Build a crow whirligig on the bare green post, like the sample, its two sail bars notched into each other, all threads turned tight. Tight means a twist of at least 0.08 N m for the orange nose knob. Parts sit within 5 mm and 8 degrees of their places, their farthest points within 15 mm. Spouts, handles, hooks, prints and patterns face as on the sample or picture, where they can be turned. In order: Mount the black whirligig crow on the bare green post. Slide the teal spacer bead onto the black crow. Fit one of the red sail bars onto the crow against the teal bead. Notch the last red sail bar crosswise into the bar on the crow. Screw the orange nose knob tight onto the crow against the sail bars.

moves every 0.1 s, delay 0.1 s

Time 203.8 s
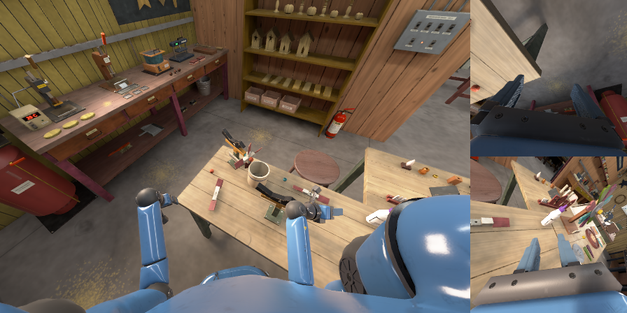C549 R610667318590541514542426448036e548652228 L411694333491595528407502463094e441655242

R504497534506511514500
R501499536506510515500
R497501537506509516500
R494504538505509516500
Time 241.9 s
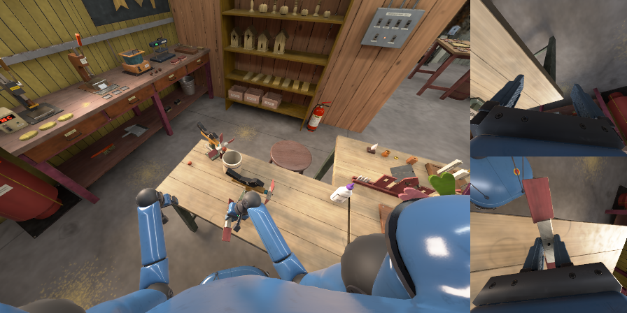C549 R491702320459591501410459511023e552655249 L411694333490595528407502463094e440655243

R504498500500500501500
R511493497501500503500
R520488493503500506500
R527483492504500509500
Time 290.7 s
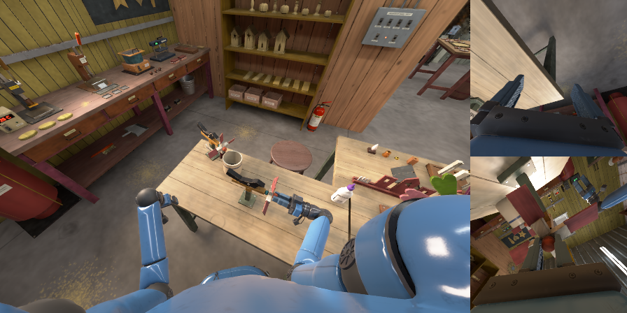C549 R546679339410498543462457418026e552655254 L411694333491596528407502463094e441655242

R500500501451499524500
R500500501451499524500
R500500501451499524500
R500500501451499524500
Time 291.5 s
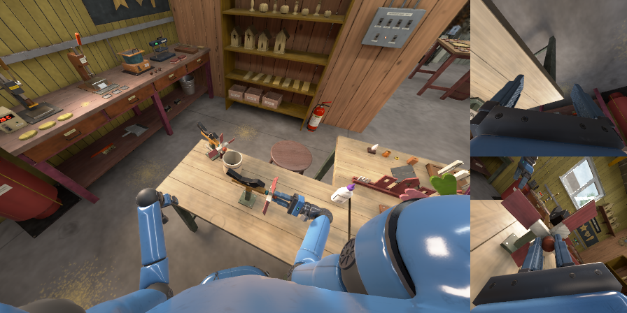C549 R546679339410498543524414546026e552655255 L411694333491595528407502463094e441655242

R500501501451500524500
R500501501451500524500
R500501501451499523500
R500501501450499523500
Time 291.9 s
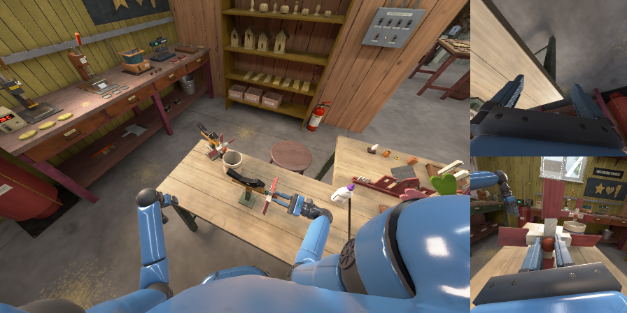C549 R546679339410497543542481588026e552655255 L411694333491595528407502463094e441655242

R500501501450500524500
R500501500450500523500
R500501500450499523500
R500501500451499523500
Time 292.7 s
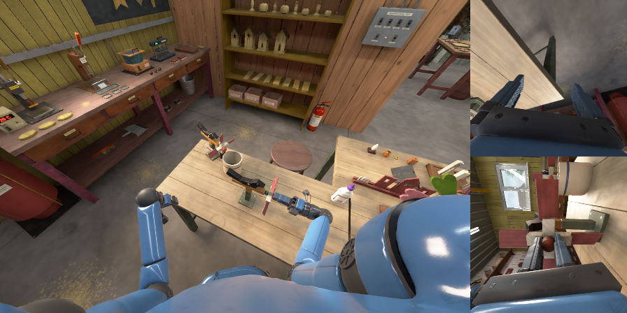C549 R546679339410497543503599512026e552655255 L411694333491596528407502463094e441655242

R500500500520501489500
R500500500539501480500
R500500500547501477500
R500500500549501476500
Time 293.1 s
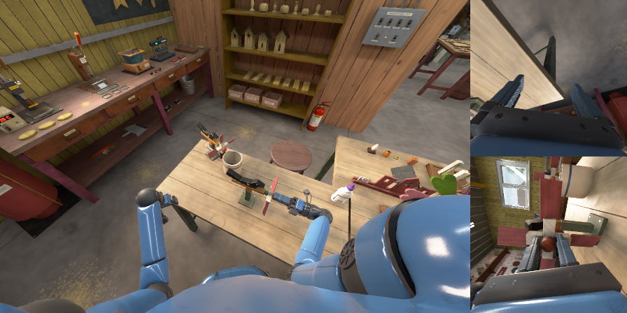C549 R546679339410498543515593535034e552655254 L411694333491596528407502463094e441655242

R500500500549501476500
R500499500549501477500
R500499500549501477500
R500500500549501476500
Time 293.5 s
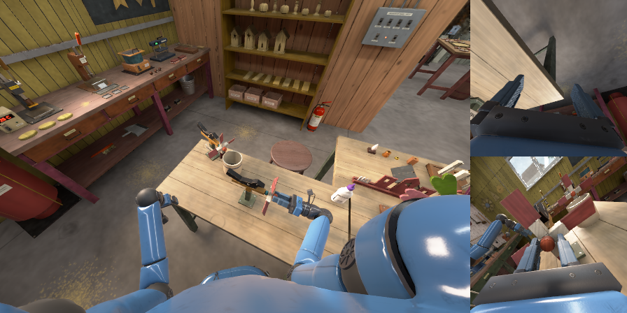C549 R546679339410498543540535585036e552655254 L411694333491596528407502463094e441655242

R500500500549501476500
R500500500549501477500
R500500499549501477500
R500500499549501476500
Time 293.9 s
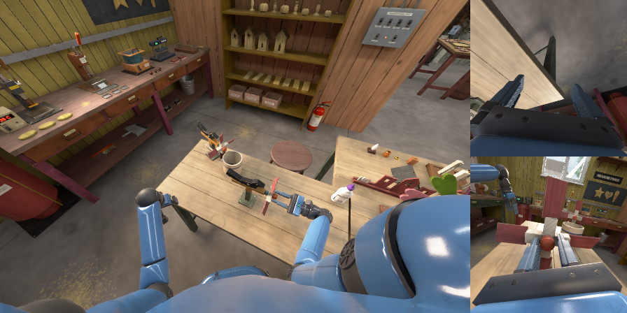C549 R546679340410498543539454580036e552655255 L411694333491596528407502463094e441655242

R500500500549502476500
R500500500549501476500
R500499500549501476500
R500499500549501477500
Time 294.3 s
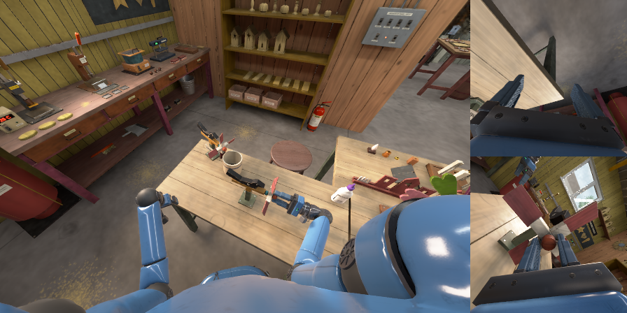C549 R546679339410498543513403522036e552655254 L411694333491596528407502463094e441655242

R500500500548501477500
R500500500548501476500
R500500500549501476500
R500500500549501476500
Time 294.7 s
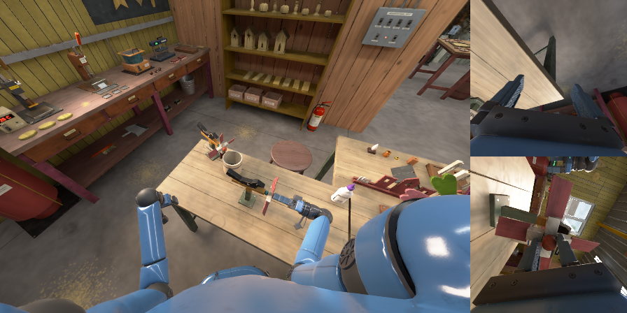C549 R546679339410498543478416451036e552655254 L411694333491596528407502463094e441655242

R500499500549501477500
R500500500549501477500
R500500500549502476500
R500500500549502476500
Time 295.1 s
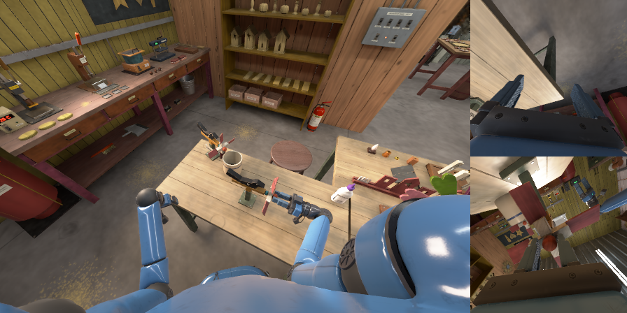C549 R546679340410498543458483411036e553655255 L411694333491596528407502463094e441655242

R500500499549501476500
R500499500549501476479
R500499500548501477500
R500500500545501478500
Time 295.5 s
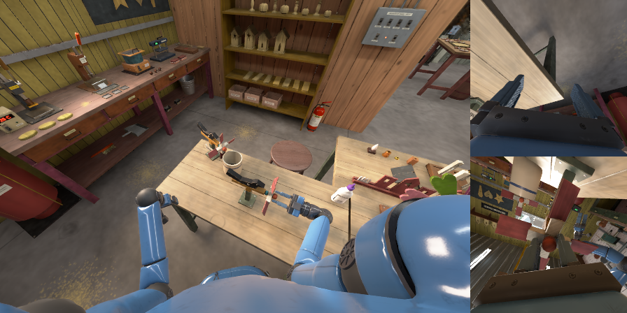C549 R546679340410498543465562430036e552655254 L411694333491596528407502463094e441655242

R500500500528501486500
R500500500510500496500
hold
R500500500500500500500
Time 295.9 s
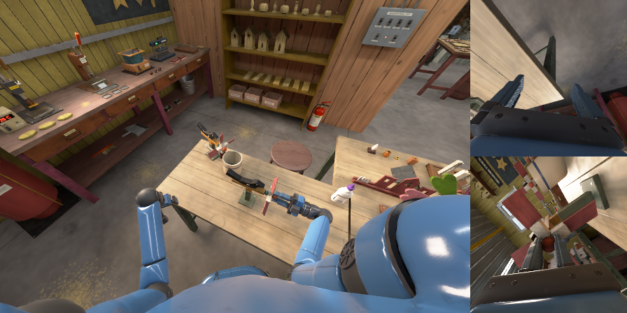C549 R546679340410498543480591464026e552655255 L411694333491596528407502463094e441655242

hold
hold
R500500500479500510500
R500500500458499520500
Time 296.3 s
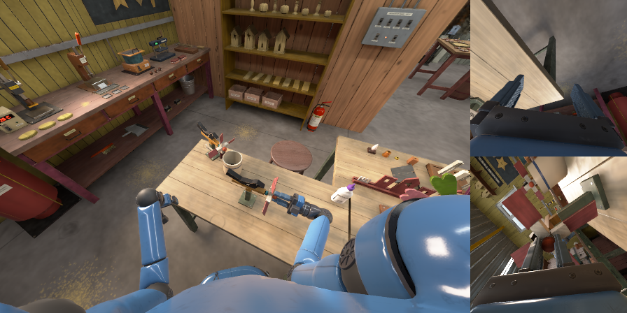C549 R546679340410498543480591464026e552655255 L411694333491596528407502463094e441655242

R500500499451498524500
R500500500503500498500
hold
hold
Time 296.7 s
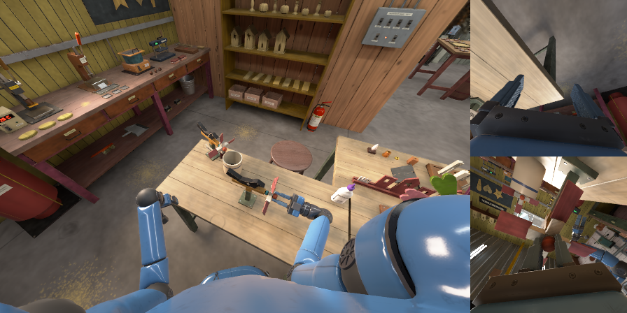C549 R546679339410498543467568434026e552655255 L411694333491595528407502463094e441655242

hold
R501500501500501500500
hold
hold
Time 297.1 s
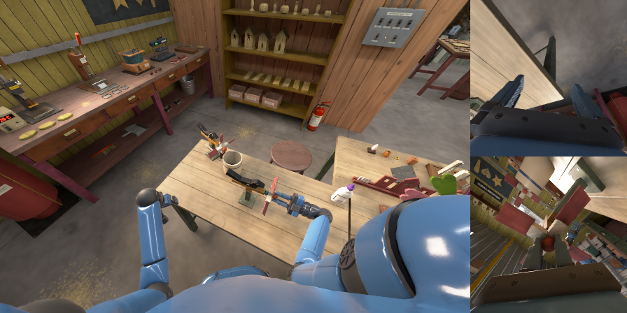C549 R546679340410498543470575441026e553655255 L411694333491595528407502463094e441655242

hold
hold
R500500501490501505500
R500500501480501510500
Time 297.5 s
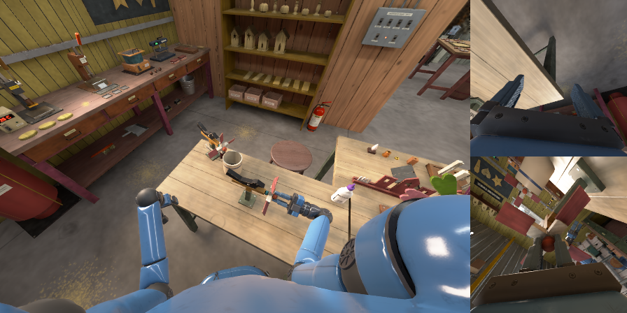C549 R546679340410498543470575441026e553655255 L411694333491595528407502463094e441655242

R500500500476500512500
R500500500477500511500
R500500500484500507500
R500500500492500504500
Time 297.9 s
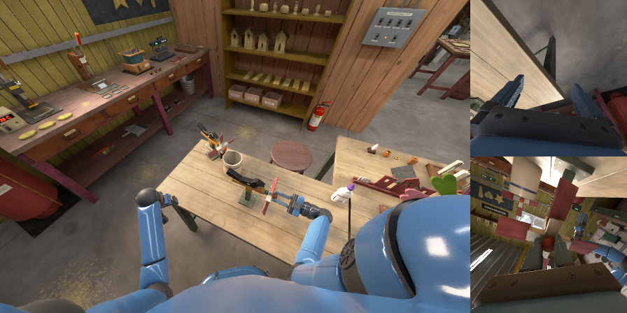C549 R546679340410498543461549422026e552655254 L411694333491596528407502463094e441655242

hold
hold
hold
R500500500496500502515
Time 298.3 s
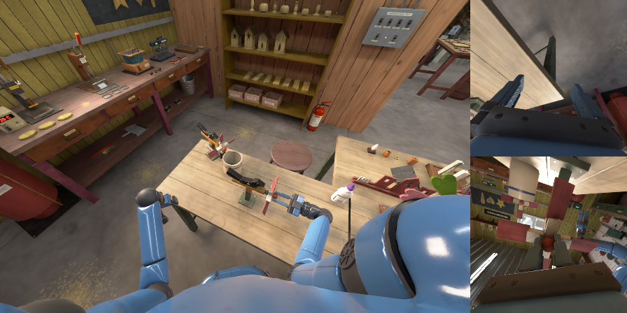C549 R546679340410498544460545420025e552655254 L411694333491595528407502463094e441655242

hold
hold
hold
R500500500499500501500
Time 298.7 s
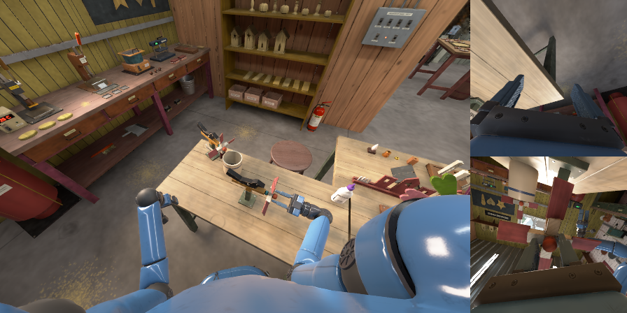C549 R546679340410498544460543419040e552655254 L411694333491596528407502463094e441655242

hold
hold
hold
R504500498
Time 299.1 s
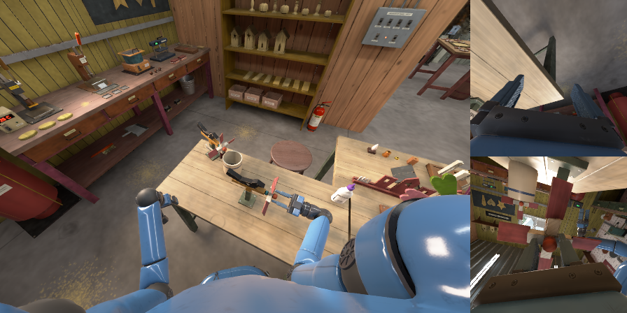C549 R546679340410498544460542419040e552655254 L411694333491596528407502463094e441655242

R509500496
R515500493
R521500489
R523500488
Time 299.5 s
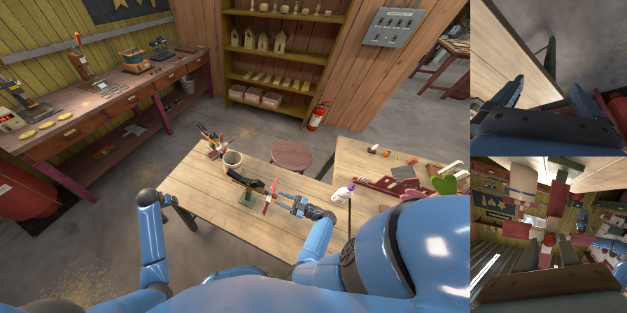C549 R551679337410498544459542419040e553655255 L411694333491596528407502463094e441655242

R522500489
R517500492
R510500495
R504500498
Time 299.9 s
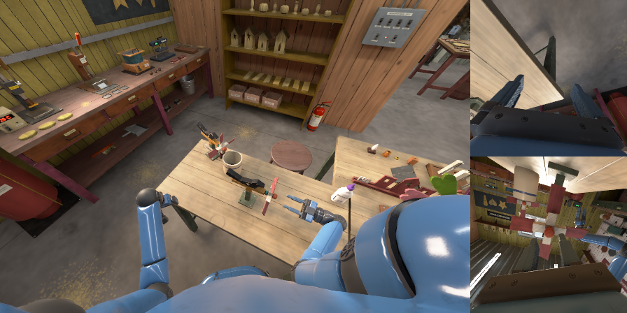C549 R560679333410498544459542419040e556655257 L411694333491595528407502463094e441655242

hold
hold
hold
hold
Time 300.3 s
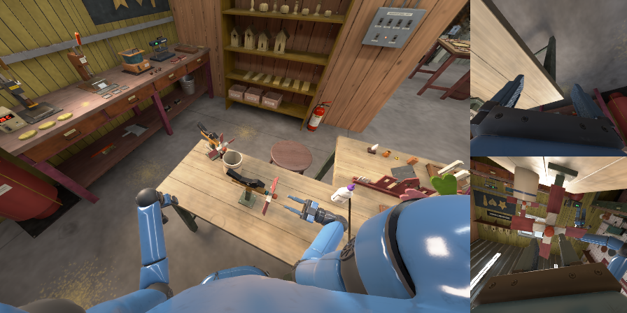C549 R561679333410498544460542419040e556655257 L411694333491596528407502463094e441655242

hold
hold
hold
hold
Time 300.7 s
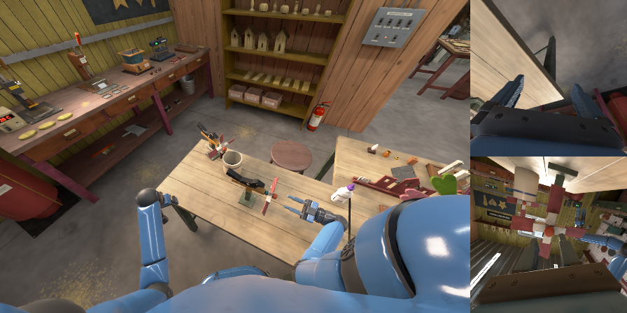C549 R561679333410498544460542419040e556655257 L411694333491596528407502463094e441655242

done
